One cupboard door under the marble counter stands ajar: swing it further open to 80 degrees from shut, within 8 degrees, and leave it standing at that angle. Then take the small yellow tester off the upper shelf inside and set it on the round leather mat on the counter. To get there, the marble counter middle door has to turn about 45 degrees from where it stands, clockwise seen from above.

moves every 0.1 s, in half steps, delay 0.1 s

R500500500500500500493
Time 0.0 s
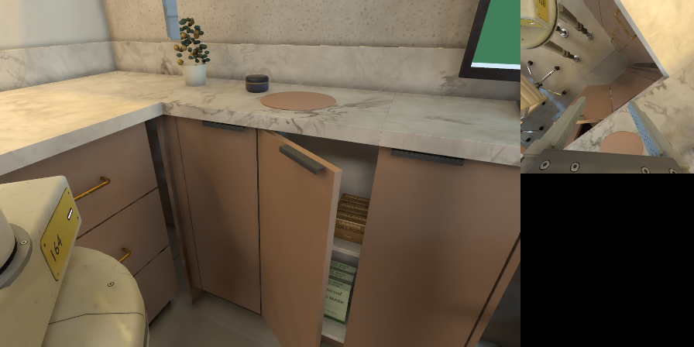C528 R459509410500600500467500595080e442427329

R505504497500502500500
R513508494500508500493
R530518488500516500495
R543526484500522500500
R558538476500530500500
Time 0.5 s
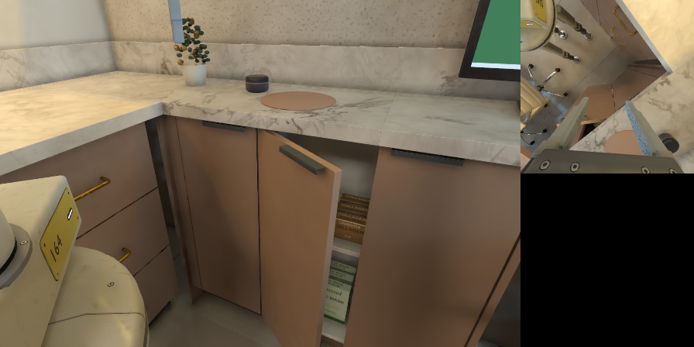C528 R463511409500600500474500597068e442427329

R571544472500538500500
R577548469500542500500
R580548467500542500500
R580550467500542500500
R580548467500542500500
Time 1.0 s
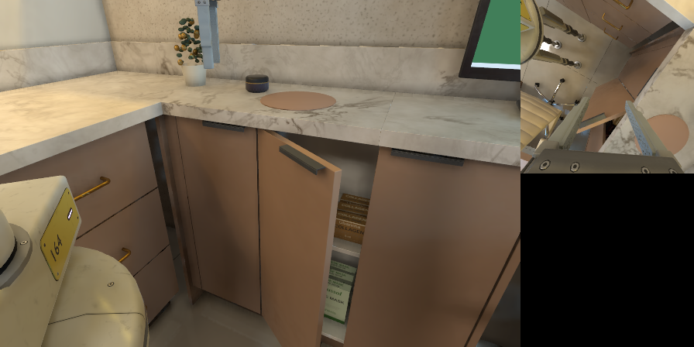C528 R480522402500600500505500600068e446428329

R579550469500542500500
R579550469500542500500
R580550467500542498500
R578548467500542500500
R580548467500542500500
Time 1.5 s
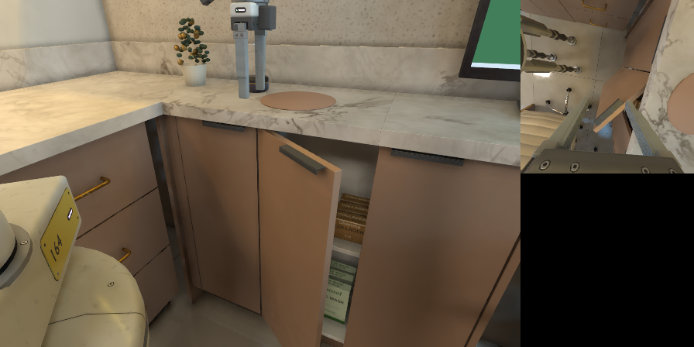C528 R497533396500600500536500593068e453431333

R579550469500542500500
R577550469500542498500
R577550469500542498500
R571554472500540500500
R560558477500536500500
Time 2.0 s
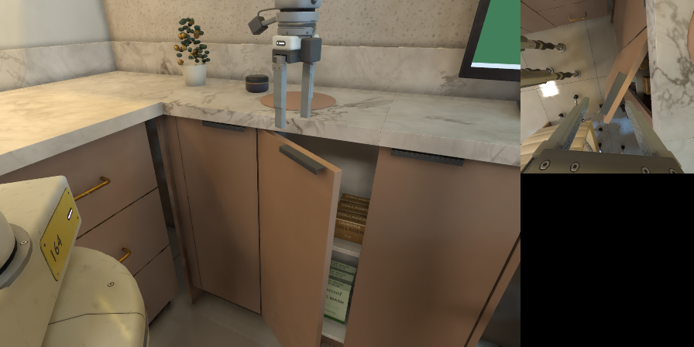C528 R518546387500600500569500572068e463437339

R543566482500532500500
R526572488500528498493
R513574494500522498500
R504568499500518500493
R500556500500514500500
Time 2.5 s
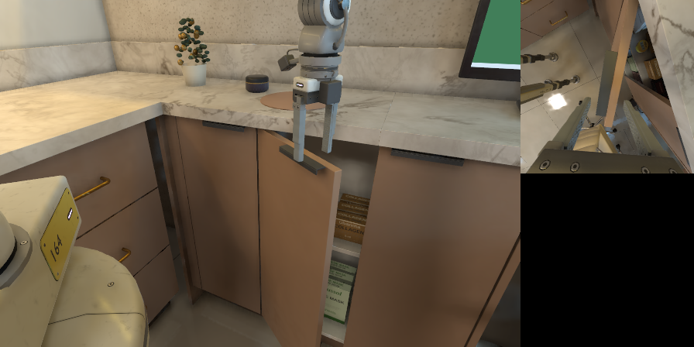C528 R526562384500600500584500554055e471445345

R500538500500510500493
R500522502
R500510500500502500493
hold
R498498500500500500493
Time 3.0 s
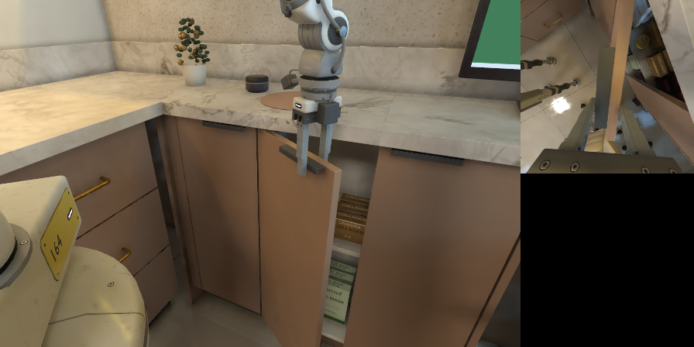C528 R526570384500600500587500549040e473450348

hold
R498498500500500500500
R492498497500502500500
R485498494500506500500
R473498490500514500500
R462500486500520500500
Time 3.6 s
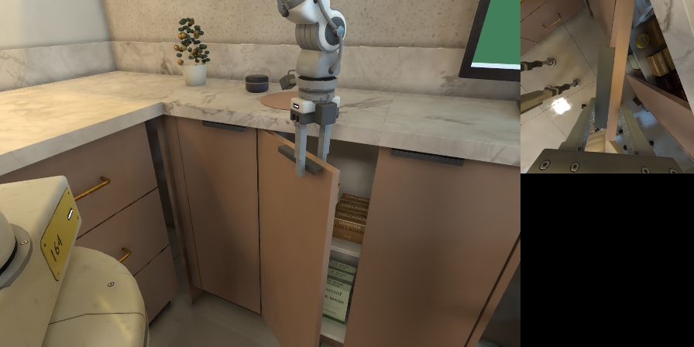C528 R525570383500600500589500546040e472449348

R448500482500526500500
R438500483500530500500
R432500484500532502500
R429500487500534502500
R428500491500534502500
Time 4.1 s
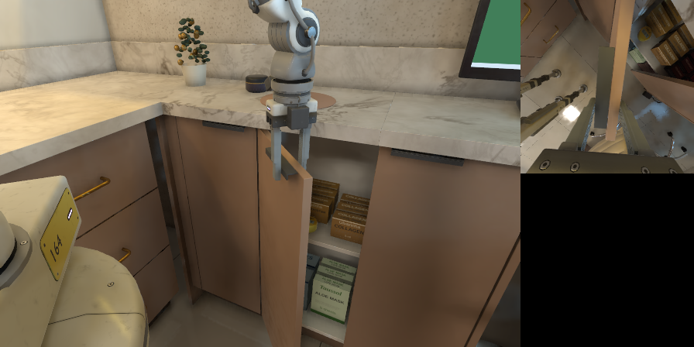C528 R513570379500600500597500526040e464443347

R428500493500534502500
R427500499500534502500
R429500502500534502500
R428500505500534500500
R432500508500532500500
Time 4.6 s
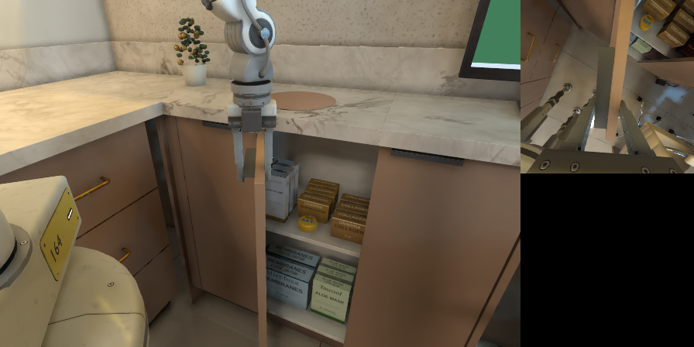C528 R496570377500600500600500497040e453439346

R440500509500528502500
R452500509500522502500
R467500507500516502500
R477500505500510500500
R488500502
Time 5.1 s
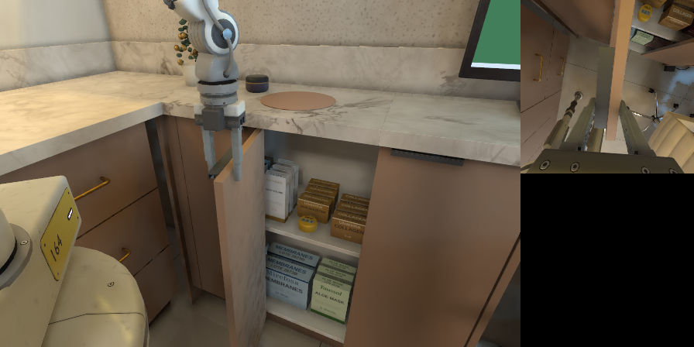C528 R483570379500600500597500474040e444437347

hold
hold
R500500498500498500534
hold
R500496500
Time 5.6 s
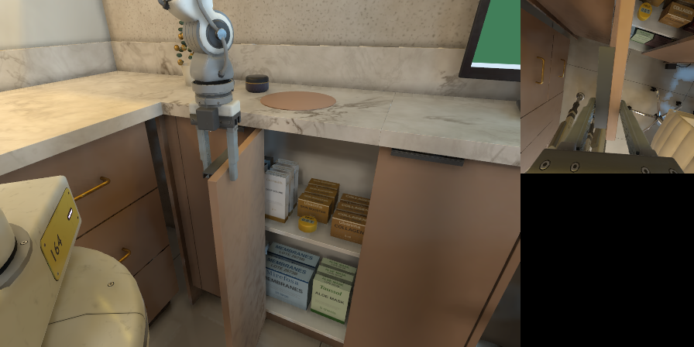C528 R481570379500600500596500472049e443437347

R500484500
R502468500
R510456501
R521452505502500500500
R539454508504502501500
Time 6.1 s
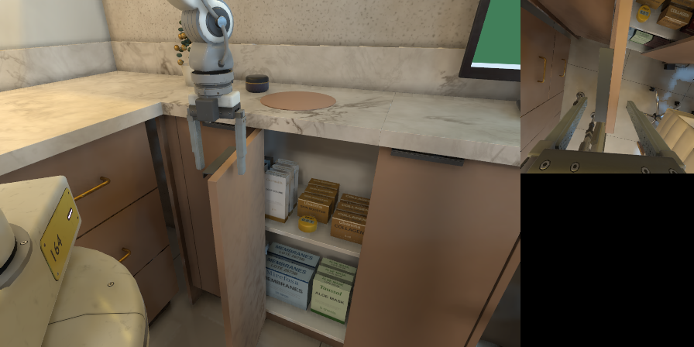C528 R482565379500600500596500473074e441434344

R557458509504502499500
R575476513506502499500
R584500517507500497500
R584530519509502497500
R572550519509500497500
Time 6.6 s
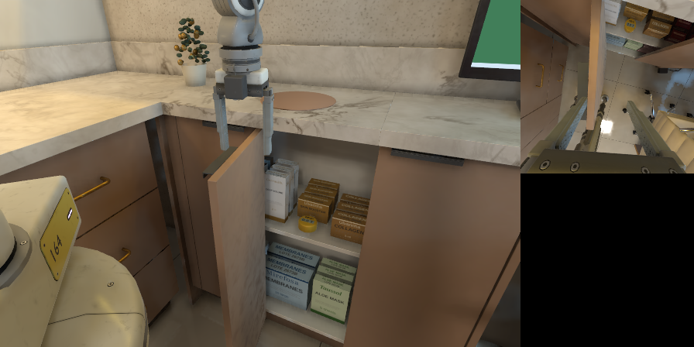C528 R496557382501600504596500471074e447434342

R556572520509500497500
R541588520509500497500
R527604522509502497500
R519610521509502497500
R515616522509500497500
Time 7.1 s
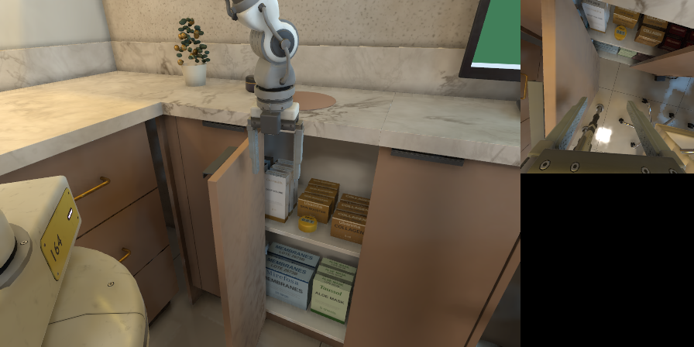C528 R509575387503599511596500471074e461446351

R515614520509500497500
R519608525511500496500
R521604534513500494500
R525596546517500494500
R530588559521500493500
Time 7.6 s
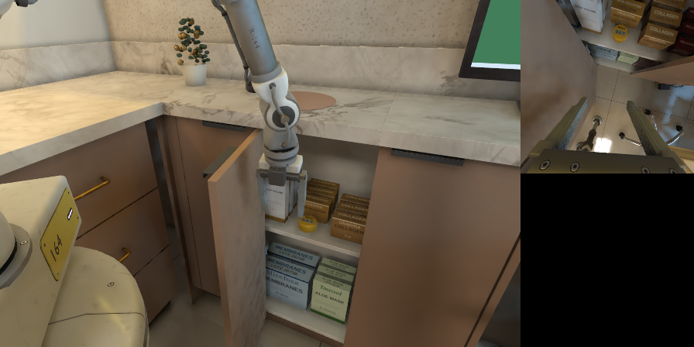C528 R513602393506598518596500471074e478464357

R536576572527500492500
R542568585532500491500
R547560594534500489500
R548556600536500489500
R548552598536500487500
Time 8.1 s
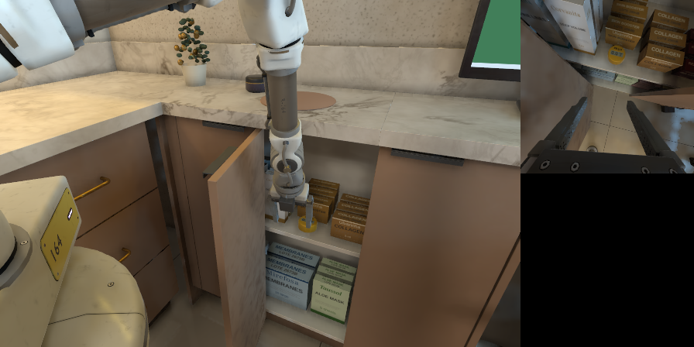C528 R521621411511592538596500471074e501487349

R549548592534500489500
R540540581530500490500
R535534566526500492500
R523524548519500493500
R515516533515500496500
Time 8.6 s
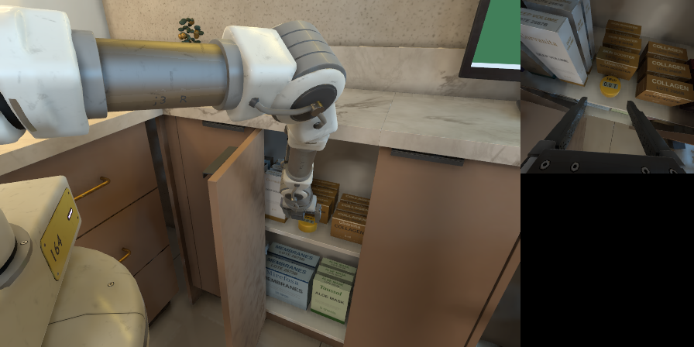C528 R531632431518578559595500470074e512518338

R508508517
hold
hold
hold
hold
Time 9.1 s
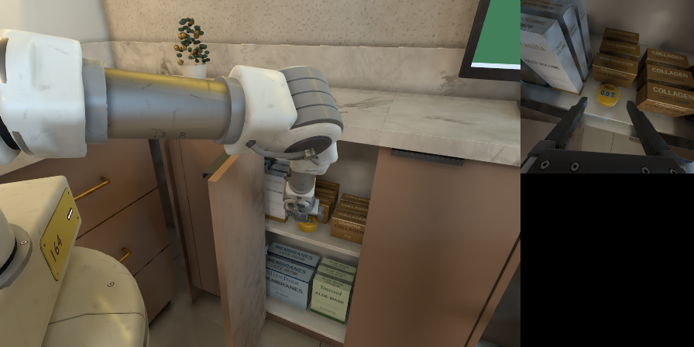C528 R534634435520574564595501470074e512526335

R499506504
R502512510
R505522519
R510530526500500498500
R511540532
R513544534
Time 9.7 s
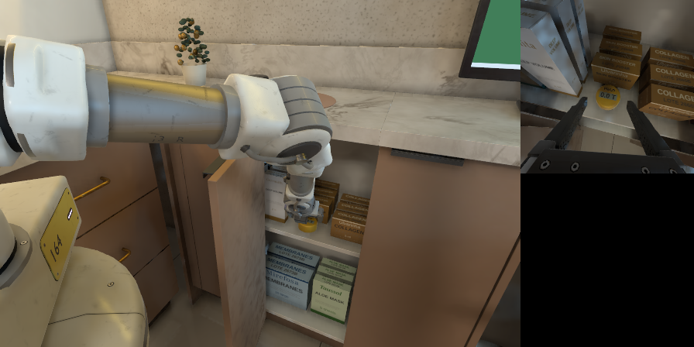C528 R535638438520574564595501470074e509530339

R513540534
R512536530500500500495
R509528524
R506518515500500500495
R503510509500502500495
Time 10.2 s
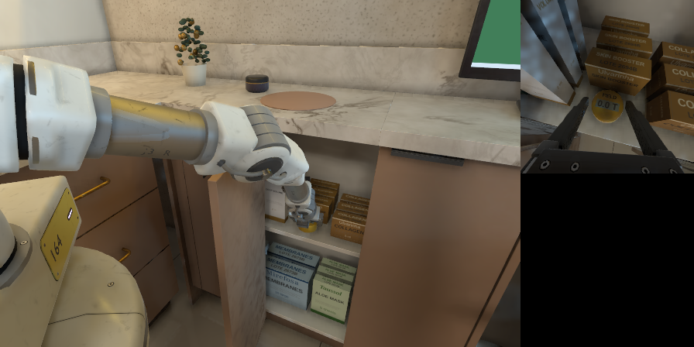C528 R537647446519574564596500471069e497541350

R502502502500502500495
R500502500500500500495
R502500498500500500495
R500500500500500500495
hold
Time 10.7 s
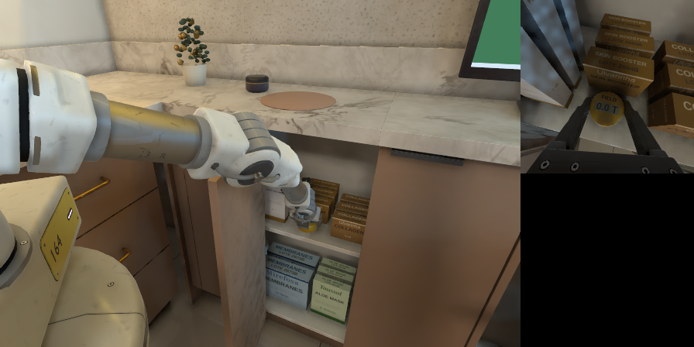C528 R537648447520574564596500470058e495543351

R500500500500500500495
R500500500
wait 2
R498496498
R499488494
R498476486
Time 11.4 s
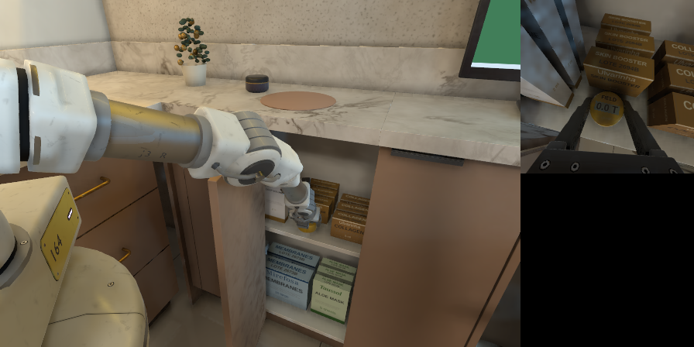C528 R537648447520574564595500470057e495543351

R495464477500498500500
R491448462500496500500
R490434448500494500500
R488422433500492500500
R485418423500490500500e562410410
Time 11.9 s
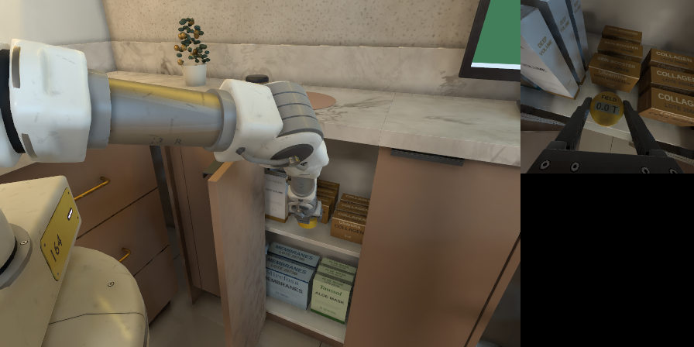C528 R536637438519574565596500472057e507531341

R484414417500490500500
R485414413500490502500
R484412417500490502500
R483408423500490502500
R482404433500492500500
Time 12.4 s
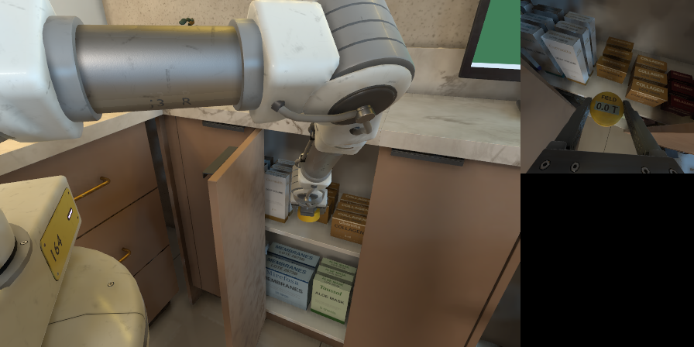C528 R532616419514574566598500480057e520510319

R484398443500492500500
R484392457
R482386471500494502500
R481382479
R483380481498496502500
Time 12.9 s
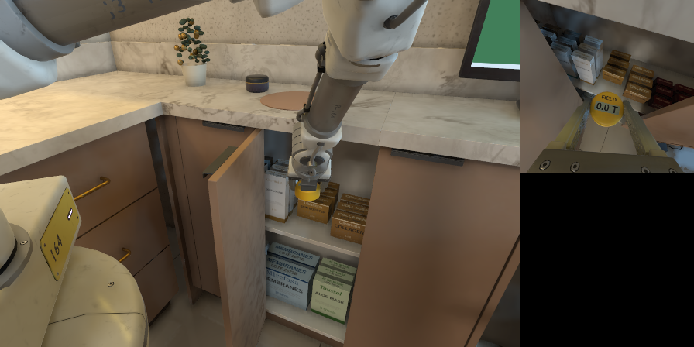C528 R528590407510574567599500485057e519485305

R482378483500496500500
R482378485500494500500
R484384487
R484388496500496500500
R488404514
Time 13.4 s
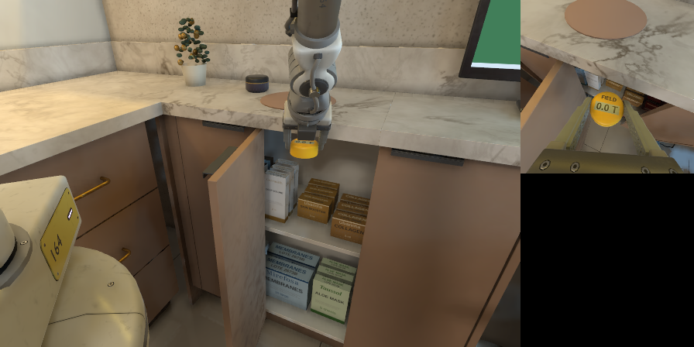C528 R524561403508574567599500488057e506457301

R493418533500498500500
R497442560
R504458581500498500500
R507474604e481506588
R509486615
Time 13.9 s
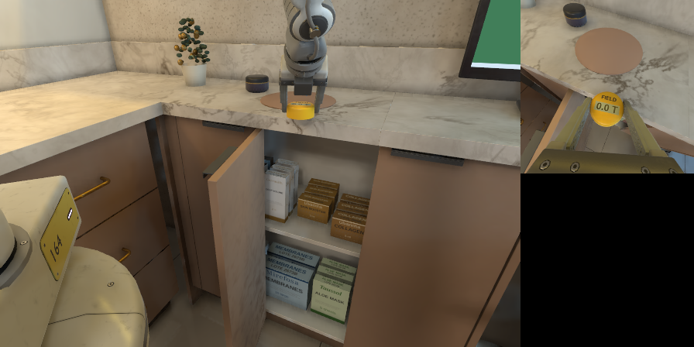C528 R523545416507574567600500490057e492444311

R510492623
R510492623
R511492619
R511494613
R510494598
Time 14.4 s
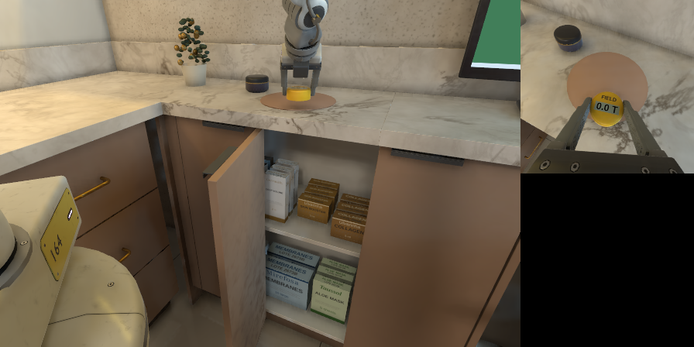C528 R525543445506574567600500490057e487451335

R506494582
R506494557
R502496539
R503498519
R499498508500498500500
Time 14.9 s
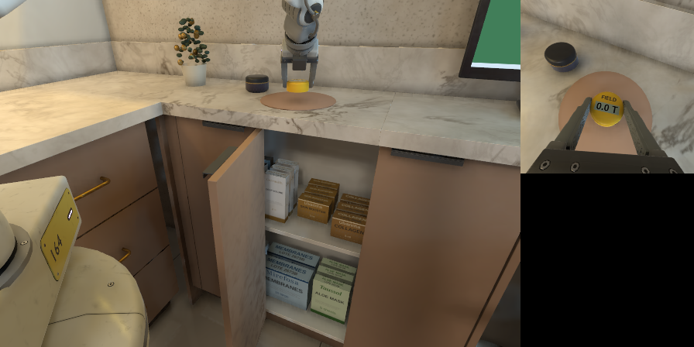C528 R526542460507574567600500490057e483459350

hold
hold
hold
R502504500
R502510502
R502518502
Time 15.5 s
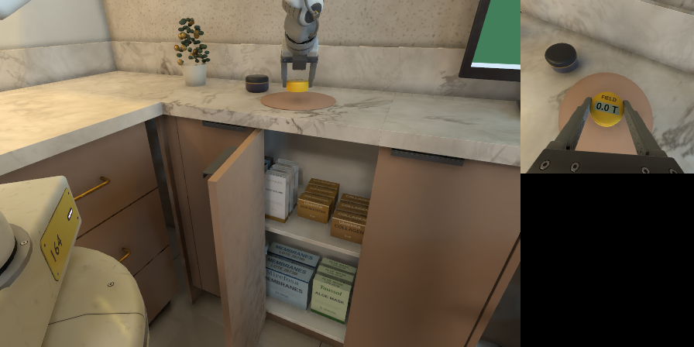C528 R526543461506574567600500491057e483460351

R501522504
R501524504
R499524506
R499520504
R500514502
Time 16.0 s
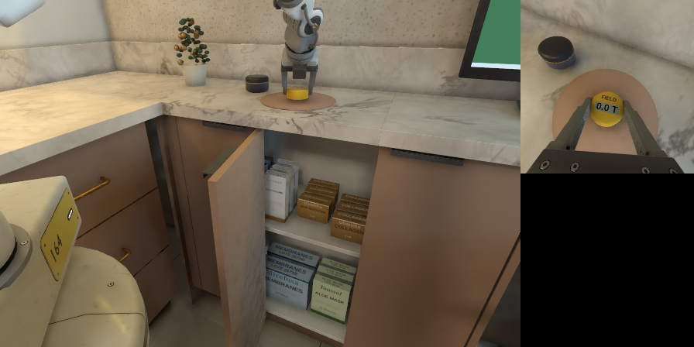C528 R526548462506574567600500491057e485464352

R500508500
hold
hold
R500502500500500500523
hold
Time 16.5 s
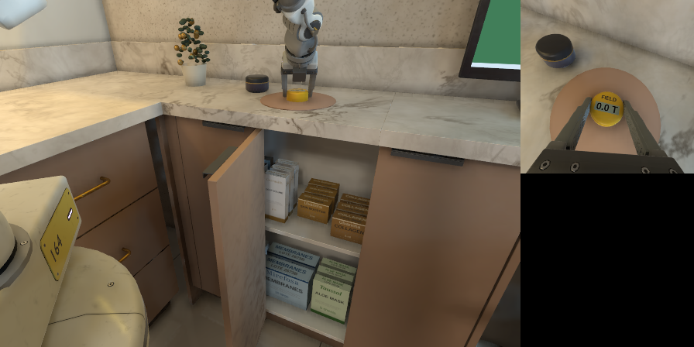C528 R526549462506574567600500491060e485465352

hold
hold
R499494496
R498486490
R497468477
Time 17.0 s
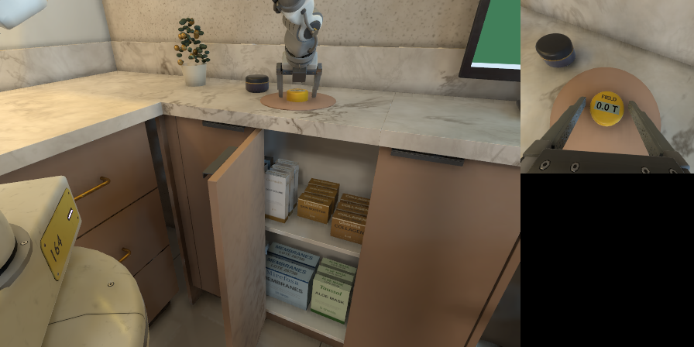C528 R526549462506574567600500491080e485464352

R497450465
R495434453
R496428447
R494428447
R496430449
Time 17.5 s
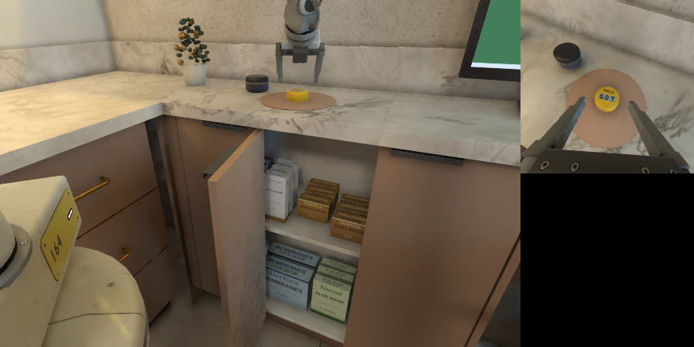C528 R525535452507574567600500491080e483453344

R494440457
R497454469e489470466
R499474482
hold
hold
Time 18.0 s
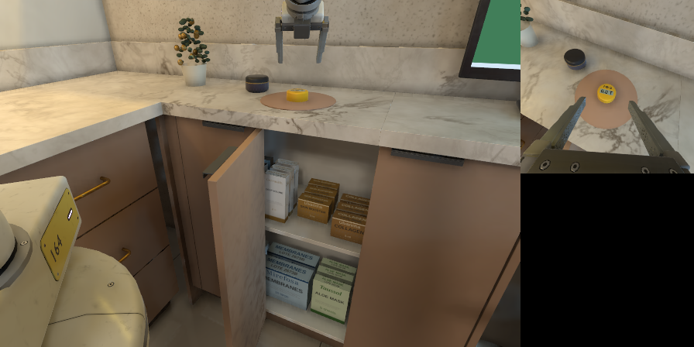C528 R525524444506574567600500491080e479444335

hold
hold
hold
hold
hold
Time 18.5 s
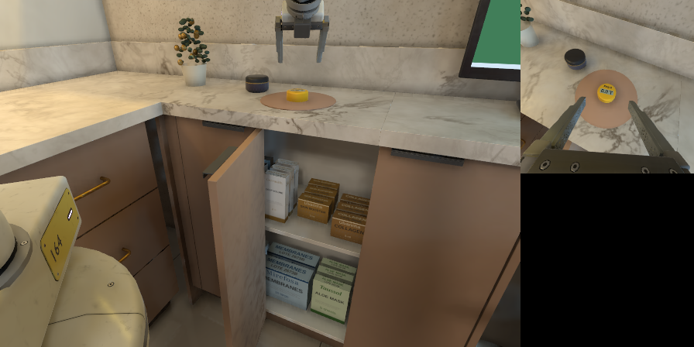C528 R525524444506574567600500491080e479443334

hold
hold
hold
hold
hold
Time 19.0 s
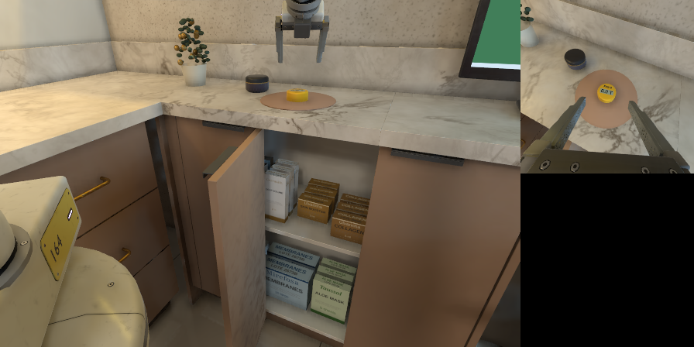C528 R525524444506574567600500491080e479443334

done
